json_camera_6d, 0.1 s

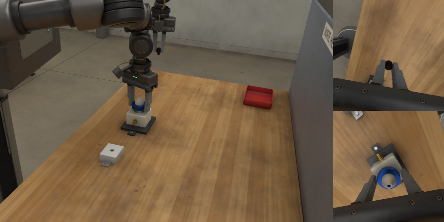R -90 -21 1090, -6 88 46, -82 -31 49, 57. L -29 -239 1256, -6 88 47, 99 10 -6, 17. Base. Camera 575, 6 -88 -47
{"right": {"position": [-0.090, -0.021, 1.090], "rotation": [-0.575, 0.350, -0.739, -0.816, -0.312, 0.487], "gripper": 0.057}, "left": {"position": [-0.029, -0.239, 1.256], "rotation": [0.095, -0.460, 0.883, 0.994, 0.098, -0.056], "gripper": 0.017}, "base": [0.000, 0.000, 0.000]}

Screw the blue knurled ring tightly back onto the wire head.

{"right": {"position": [-0.090, -0.020, 1.091], "rotation": [-0.176, 0.449, -0.876, -0.983, -0.133, 0.130], "gripper": 0.057}, "left": {"position": [-0.029, -0.239, 1.256], "rotation": [0.095, -0.460, 0.883, 0.994, 0.098, -0.056], "gripper": 0.011}, "base": [0.000, 0.000, 0.000]}
